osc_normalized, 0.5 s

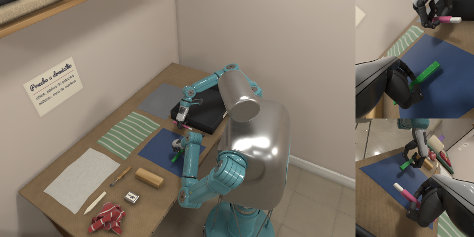R 455 -208 868, 0 0 -100, 20 98 0, 2, tips 18 34 106, 19 57 108, 6 44 65. L 404 -28 840, 0 0 -100, -98 21 0, 5, tips 18 -32 107, 18 -60 108, 6 -45 64. Base. Camera -10 852 2006, 31 -67 -68, -92 -38 -6

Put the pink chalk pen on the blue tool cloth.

[0.000, 0.000, 0.000, 0.000, 0.000, 0.000, 1.00, 0.000, 0.000, 0.000, 0.000, 0.000, 0.000, 0.000, 0.000, 0.000, -0.012, -0.100, -0.166, -0.002, -0.009, 0.015, 0.97, 0.000, 0.000, 0.000, 0.000, 0.000, 0.000, 0.000, 0.000, 0.000, 0.000, 0.000, 0.000]
